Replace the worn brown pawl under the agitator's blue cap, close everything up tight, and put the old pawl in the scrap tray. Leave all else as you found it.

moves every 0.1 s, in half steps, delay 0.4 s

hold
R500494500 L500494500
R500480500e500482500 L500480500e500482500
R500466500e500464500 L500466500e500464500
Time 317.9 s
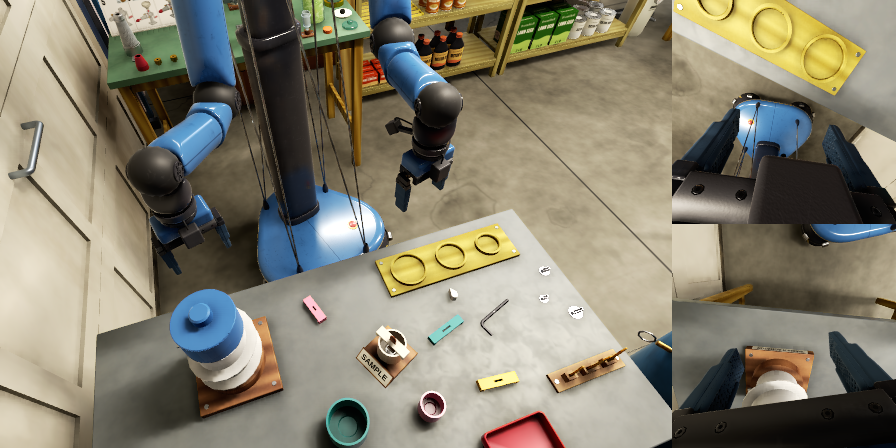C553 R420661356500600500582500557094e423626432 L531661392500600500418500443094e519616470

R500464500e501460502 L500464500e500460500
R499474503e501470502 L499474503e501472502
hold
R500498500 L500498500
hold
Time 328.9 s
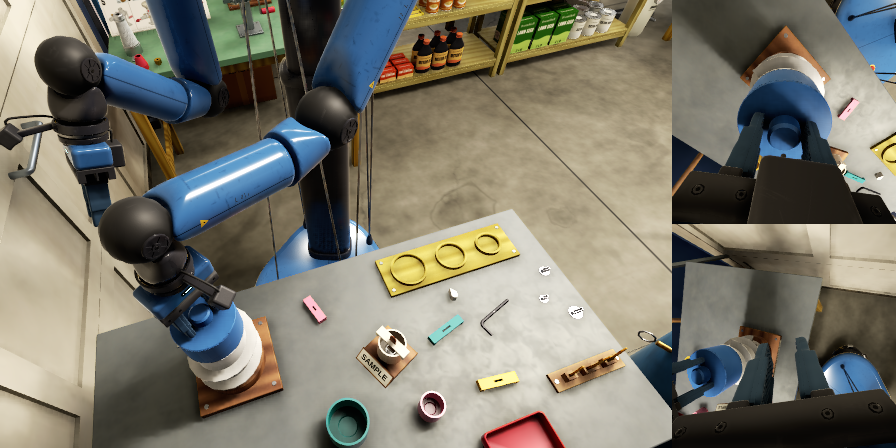C553 R391623349487590459437524574027e417621432 L433644316500600500560500580037e484596376

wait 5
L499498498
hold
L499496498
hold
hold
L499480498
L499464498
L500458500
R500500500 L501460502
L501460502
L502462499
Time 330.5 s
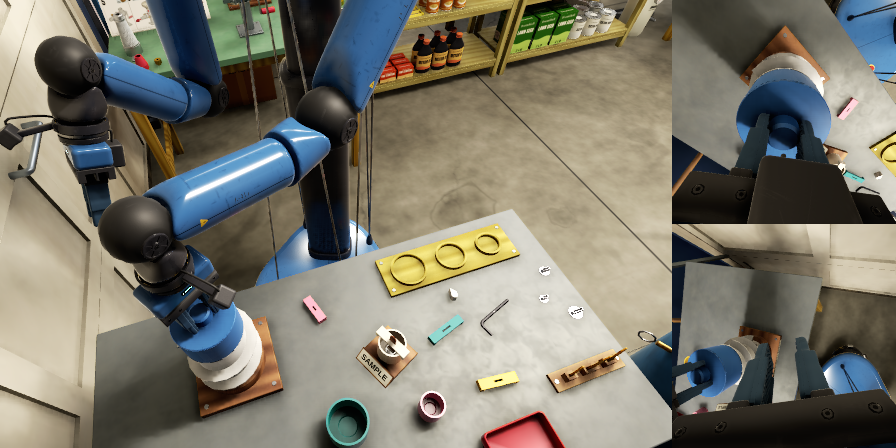C553 R391623349487590459437524574027e417621432 L433643315500600500560500580033e484596376

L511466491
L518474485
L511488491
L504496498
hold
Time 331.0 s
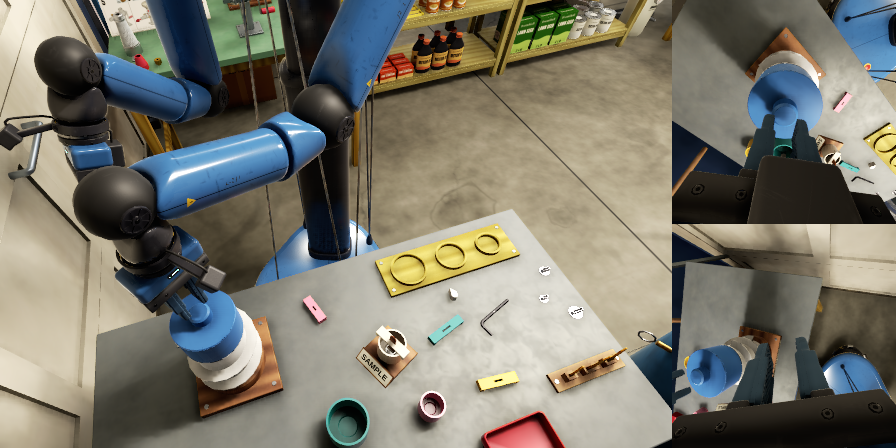C553 R391623349487590459437524574027e417621432 L433632315500600500560500580015e483594374

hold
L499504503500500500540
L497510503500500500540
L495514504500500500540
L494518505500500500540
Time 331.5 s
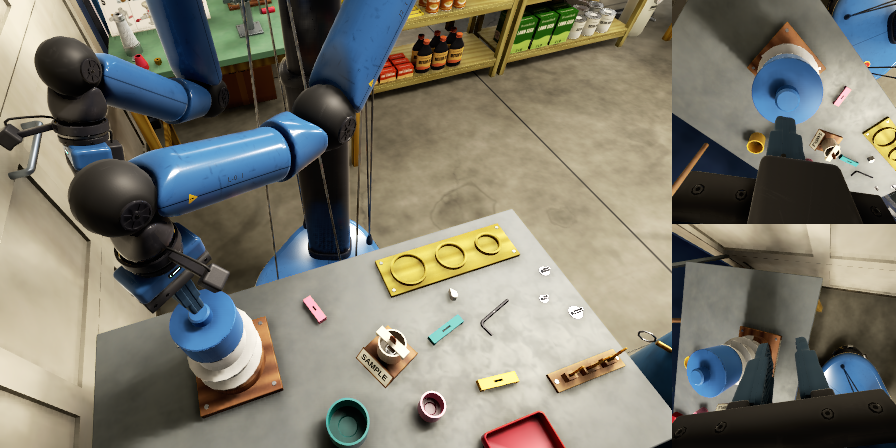C553 R391623349487590459437524574027e417621431 L436628313500600500560500580000e483593373

L494520507500500500540
L494520507500500500534
L494520507
L494520507
L497528503
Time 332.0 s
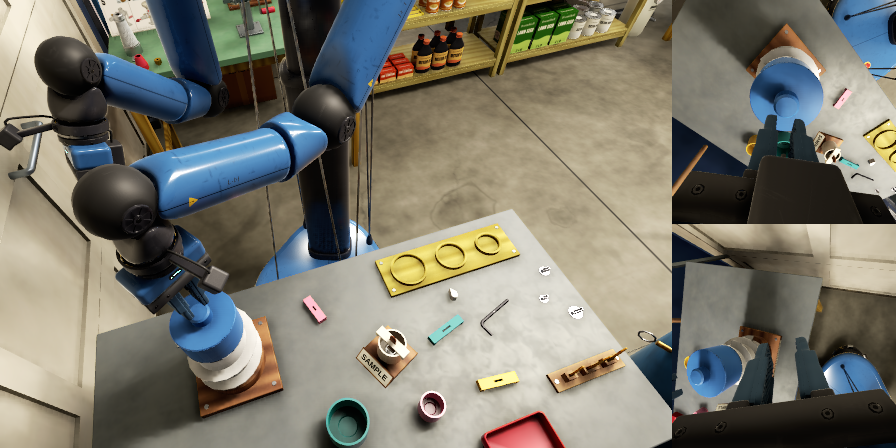C553 R391623349487590459437524574027e417621432 L435631314500600500560500580025e483594374

L498536501
L500536500
L501530502
L501516502
L500504500
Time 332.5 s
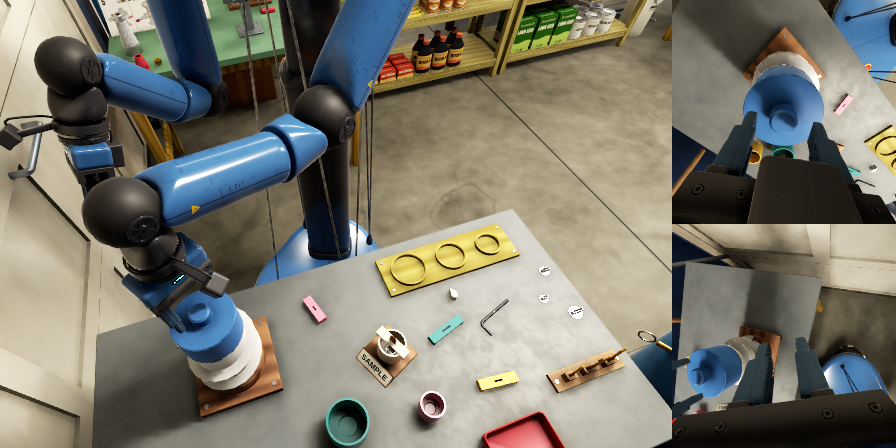C553 R391623349487590459437524574027e417621432 L433638316500600500560500580059e483595375

hold
L500498500498500501460
L500500500500500500460
L500500500500500500460
hold
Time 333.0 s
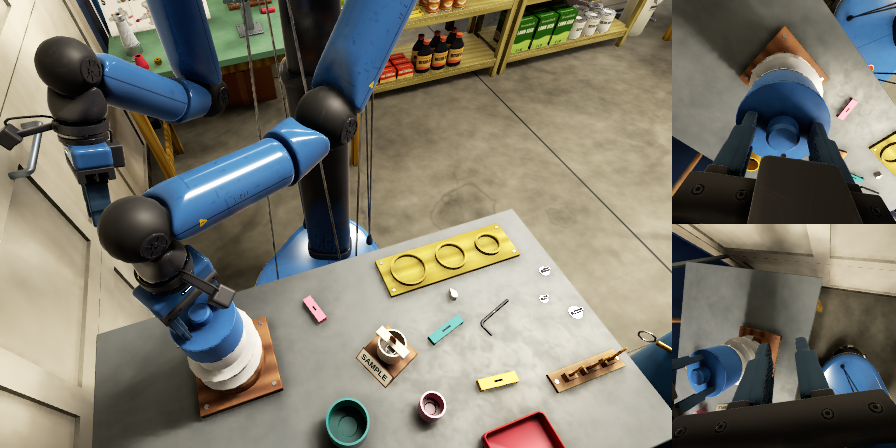C553 R391623349487590459437524574027e417621431 L433644316500600500560500580059e484596376

L501500502500500500460
L501500502500500500460
hold
hold
hold
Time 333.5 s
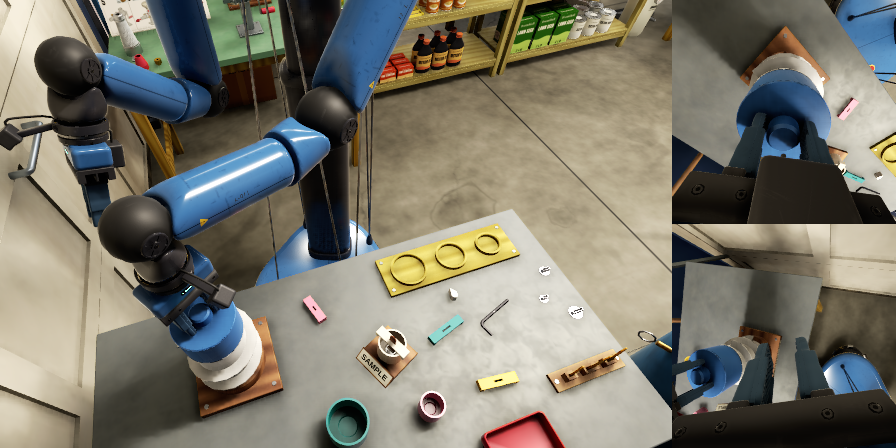C553 R391623349487590459437524574027e417621432 L433644316500600500560500580034e484596376

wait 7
L501488502
L501474502
L500468500
L500466500
L501466502
L500468500
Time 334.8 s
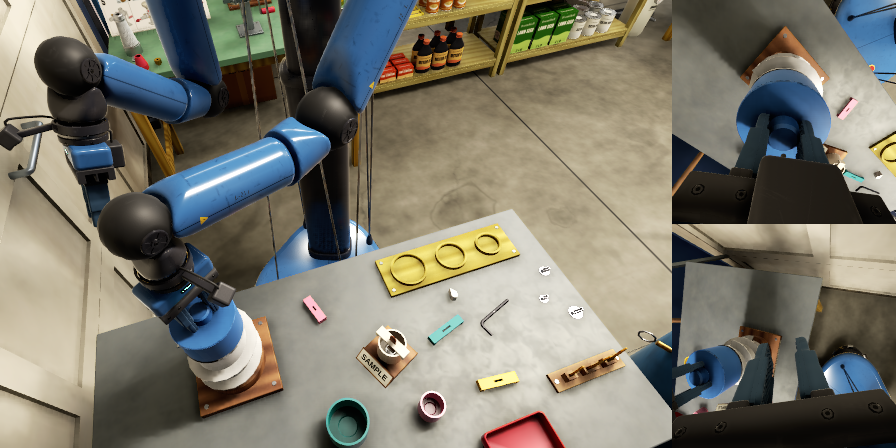C553 R391623349487590459437524574027e417621432 L433643316500600500560500580033e484597376

L500468500
L504466498
L512470488
L528476474
L553488458
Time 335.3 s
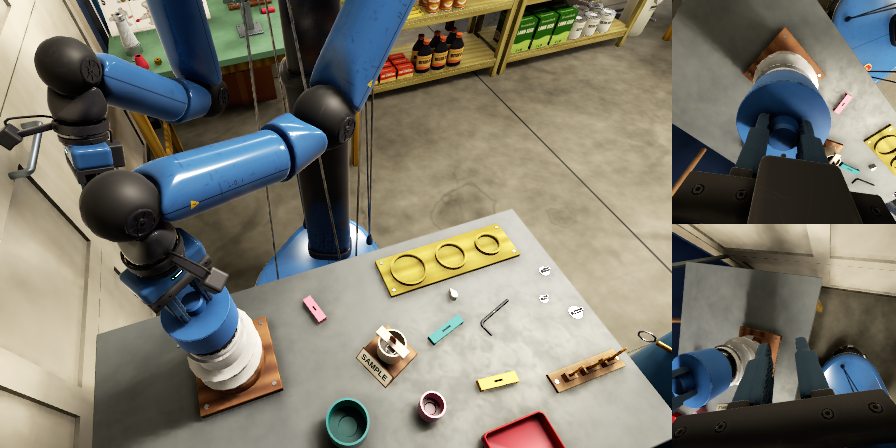C553 R391623349487590459437524574027e417621431 L433635316500600500560500580033e483595375

L578504449
L592524465
L597540491
L590552525
L580560554
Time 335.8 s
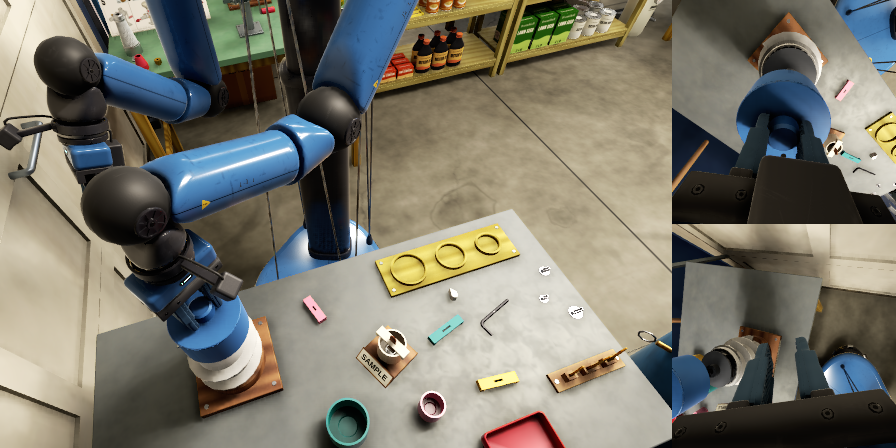C553 R391623349487590459437524574027e417621432 L442628309500600500560500580033e485593371

L568562572
L559562581
L552562586
L549562588
L547560588
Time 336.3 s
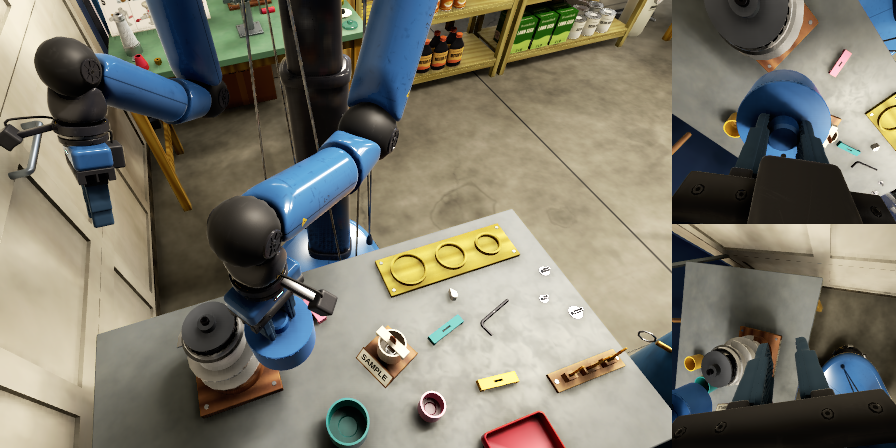C553 R391623349487590459437524574027e417621431 L466642313500600500560500580033e500605379

L545560589
L541562589
L538568588
L533576577
L526582561
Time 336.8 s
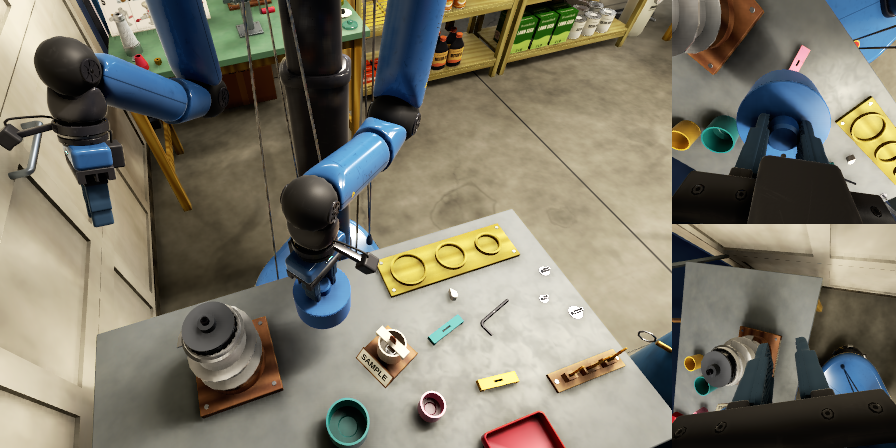C553 R391623349487590459437524574027e417621431 L481659338500600500560500580033e515618404

L515576537
L506562517
L500546504
L500532500500500500526
L500516500
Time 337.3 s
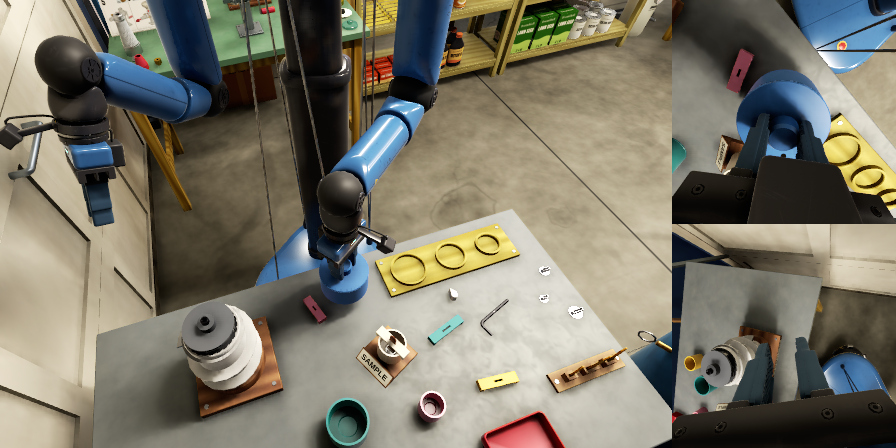C553 R391623350487590459437524574027e417621431 L490680358500600500560500580033e527621427

hold
hold
hold
hold
hold
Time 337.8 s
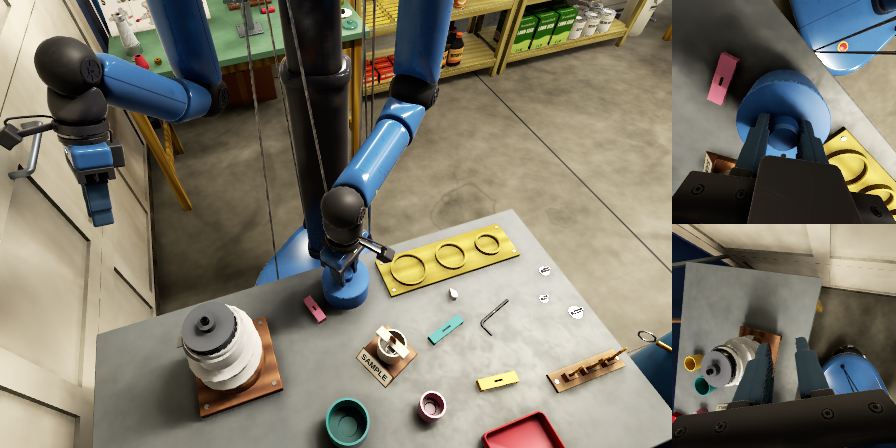C553 R391623349487590459437524574027e417621432 L490689359500600500560500580033e527621429

hold
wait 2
L499480498
L502460499500498500500
L510448498500492500500
L523444496500484500496
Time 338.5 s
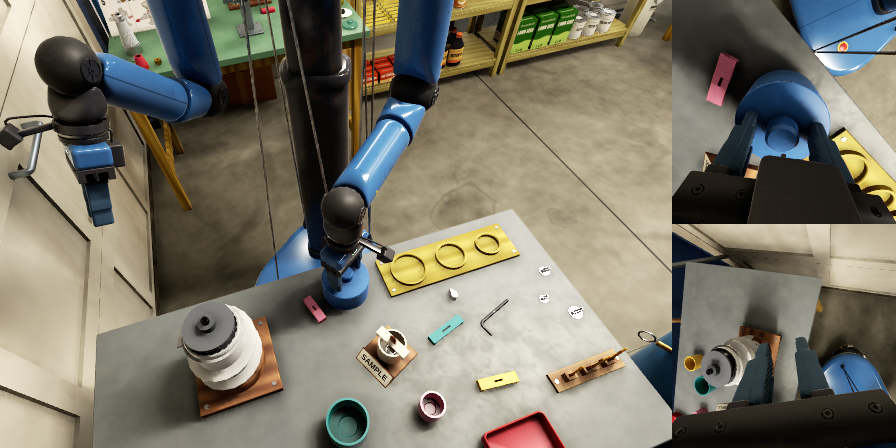C553 R391623349487590459437524574027e417621432 L490690359500600500560500580059e527621429

L554452493500476500500
L585464490500468500494
L602478488500460500500
L611486487502458499497
L613492488501456497500
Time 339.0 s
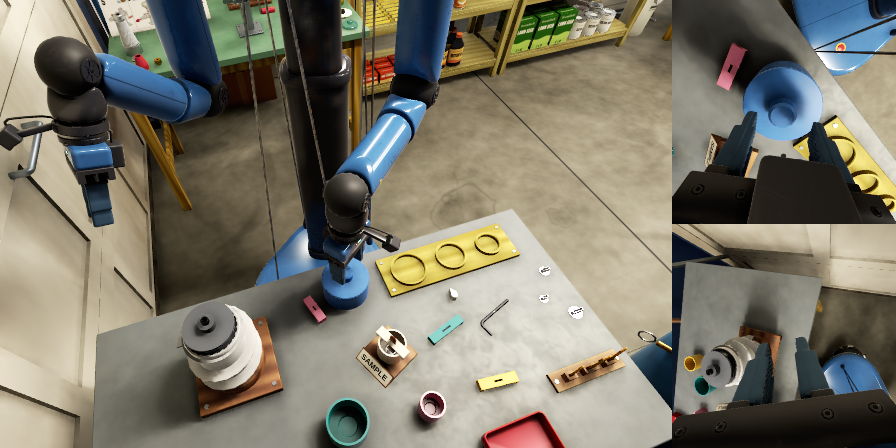C553 R391623349487590459437524574027e417621431 L492679359500600500554500584059e528621430

L613496488499452498497
L614500490499452498500
L613502488501452497497
L612504486501452497500
L614508485499454498500
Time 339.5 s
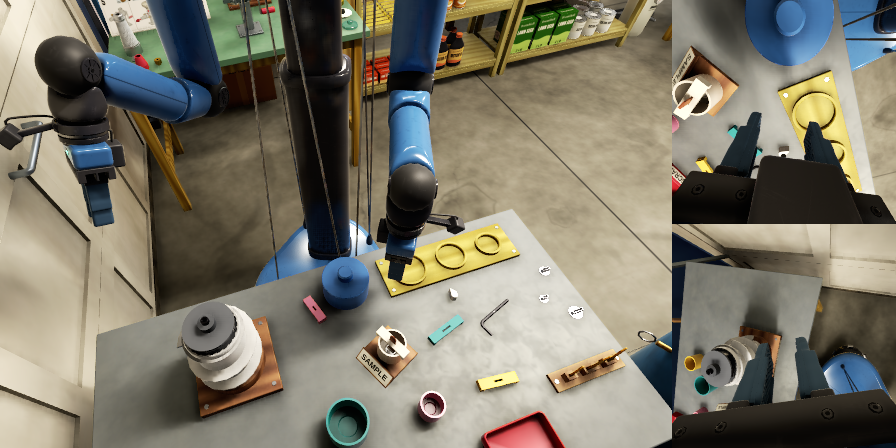C553 R391623349487590459437524574027e417621431 L520673355499600500520500598050e525620435

L613514483499454498500
L611522482501456497500
L598538484502460499500
L582552487500464500500
L553556491499474498500
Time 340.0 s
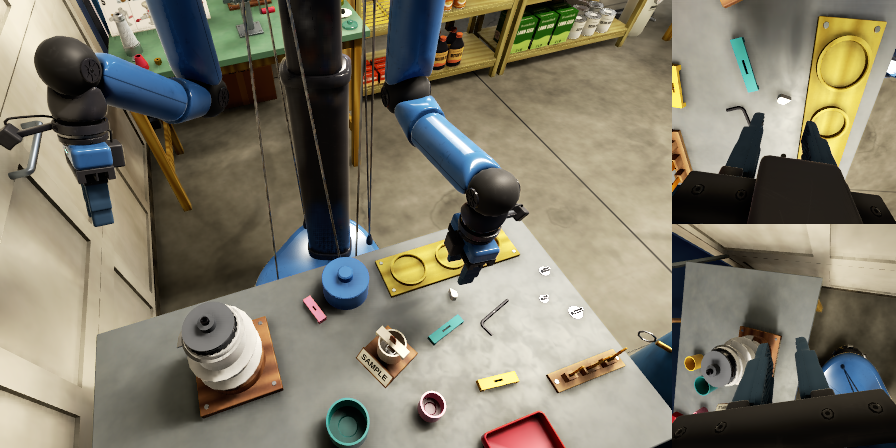C553 R391623349487590459437524574027e417621432 L551674352499600500475500597044e523621427

L524554495499482498500
L507542497499490498500
L502530499
L500516500
hold
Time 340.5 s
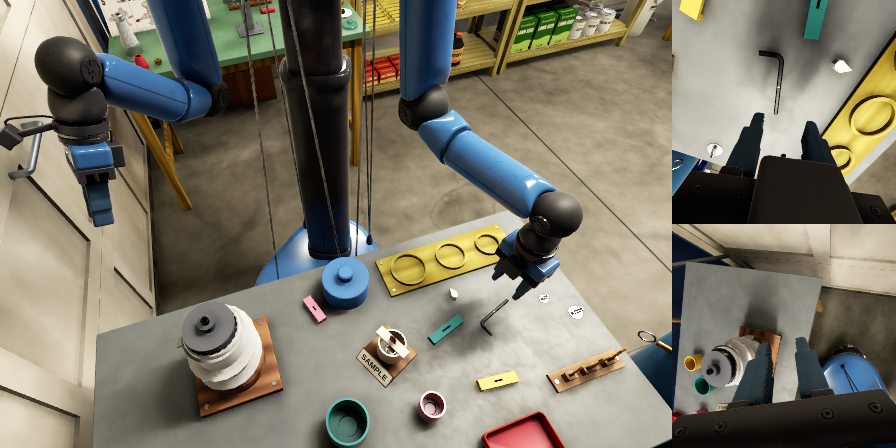C553 R391623349487590459437524574027e417621431 L574685348499600500443499582044e531620415

L500500500
hold
L500502500500500500490
L499510498
L501520497500500500480
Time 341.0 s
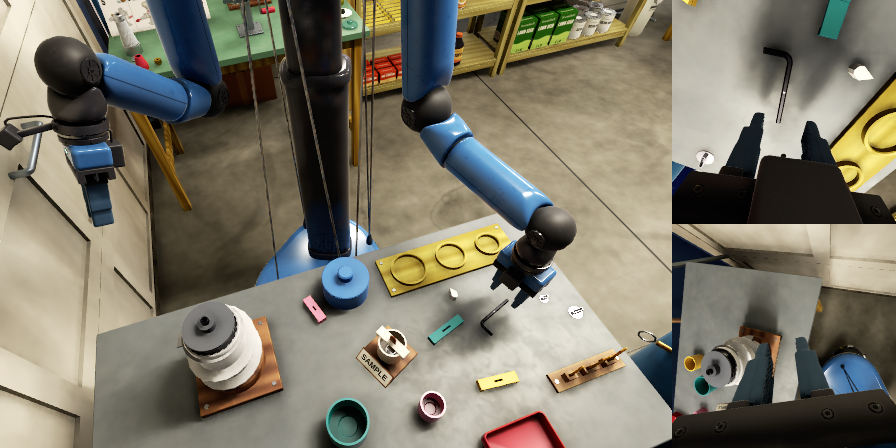C553 R391623349487590459437524574027e417621432 L575692348500600500440500580044e532620413

L503524497
L502524495
L500526496
L500530500500502500500
L501530502
L500526500
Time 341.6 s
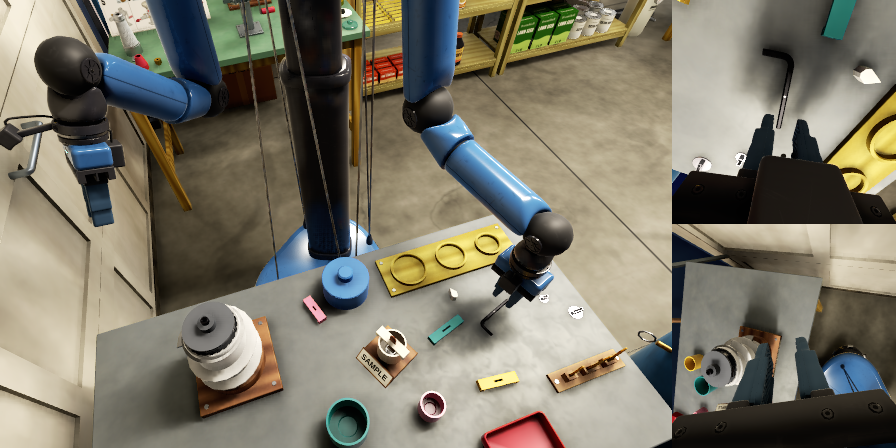C553 R391623349487590459437524574027e417621432 L576696347500600500440500580024e532620412

L500516500
hold
hold
L500504500500500500476
hold
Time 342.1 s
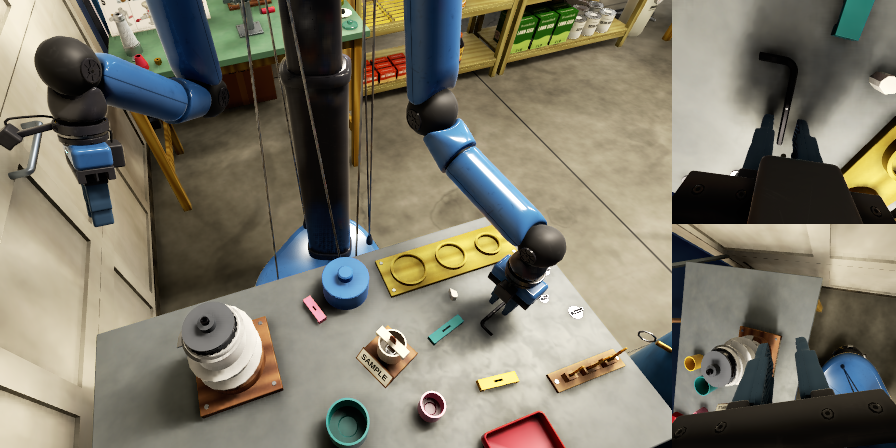C553 R391623349487590459437524574027e417621431 L576704347500600500440500580024e534620410

hold
hold
hold
hold
hold
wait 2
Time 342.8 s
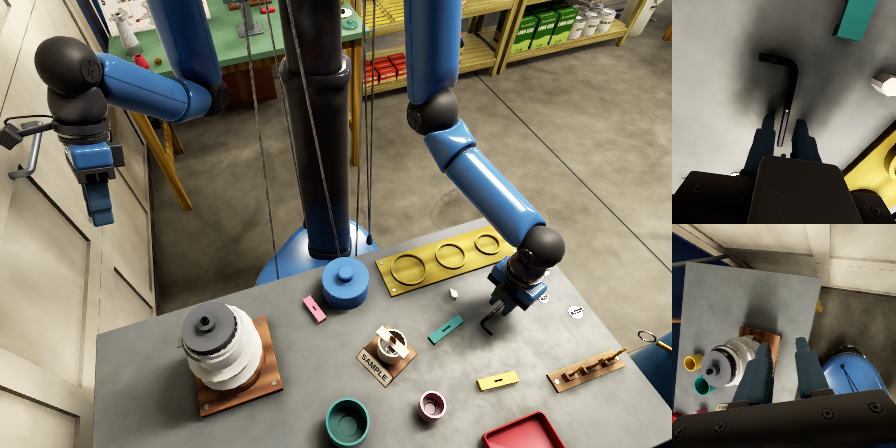C553 R391623350487590459437524574027e417621432 L576704347500600500440500580015e534619410

hold
L500482500
L496456500499496503500
L476436496498490510500
L454424495497484517500
L432418491497478521500
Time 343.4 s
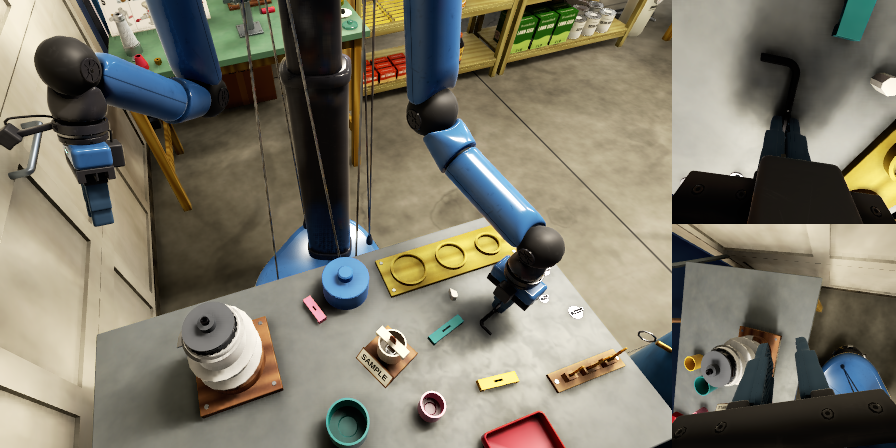C553 R391623349487590459437524574027e417621432 L576704347500600500440500580006e534619410

L414416489496476526500
L405418489498474529500
L402422488500472533500
L399424487502472534500
L398426487502472534500
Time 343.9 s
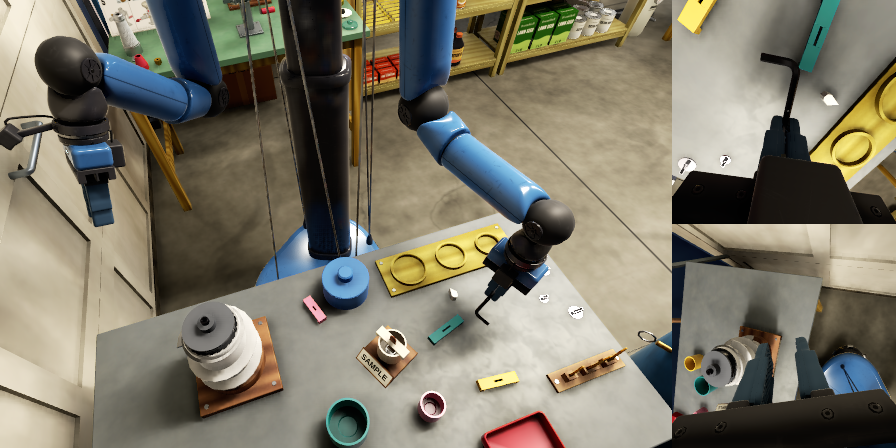C553 R391623349487590459437524574027e417621431 L564684345487599496430494571006e530620415

L396426488503472536500
L393426487506472537500
L393428487507472539500
L393428487509472540500
L393430487512474541500
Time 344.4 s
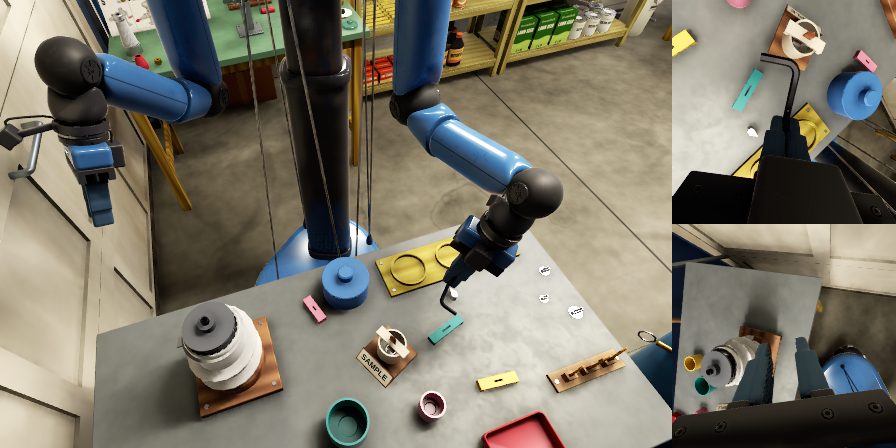C553 R391623349487590459437524574027e417621431 L539665342464593490419474553006e527621419

L392430485513474543500
L392430485513476543500
L391430488515478542500
L392430490517480543500
L393428487517482543500
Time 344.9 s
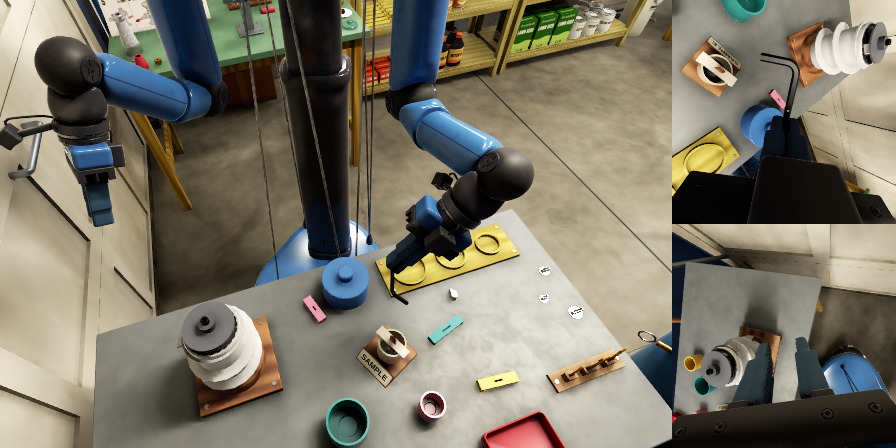C553 R391623349487590459437524574027e417621432 L507643338435574483425439525006e525621422

L395428486519484542500
L395428486519486542500
L398426487520486539500
L398426487520488539500
L398424487520492539500
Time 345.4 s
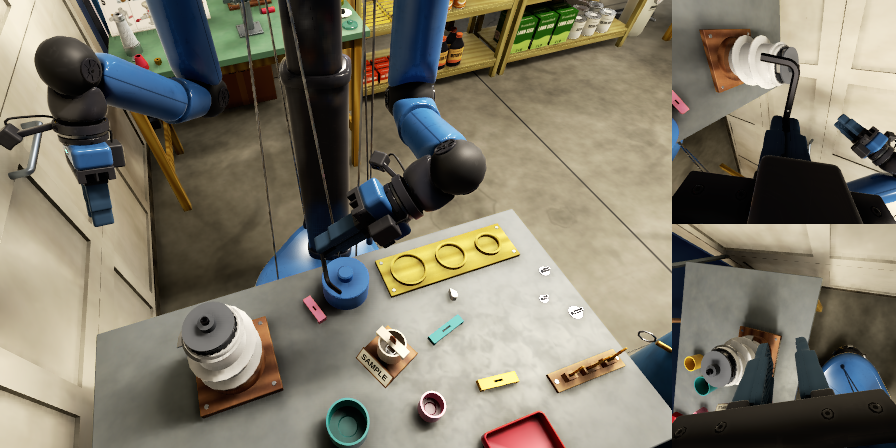C553 R391623349487590459437524574027e417621431 L478624335415548478451413501006e525621424

L400426488519494537500
L403428489518496534500
L407432490516496530500
L423444491513498525500
L442460493509498520500
